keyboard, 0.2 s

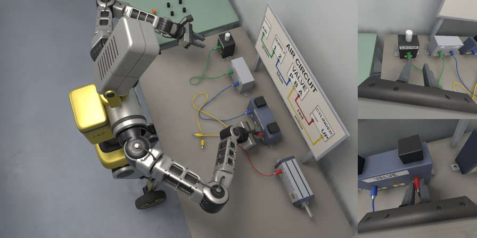R 298 1308 490, 69 69 24, 33 0 -94, 14. L 65 1224 934, 80 60 1, 1 0 -100, 30. Base. Camera 1364, -3 91 40, 100 4 0

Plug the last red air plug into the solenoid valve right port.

R> d6 w2 x14
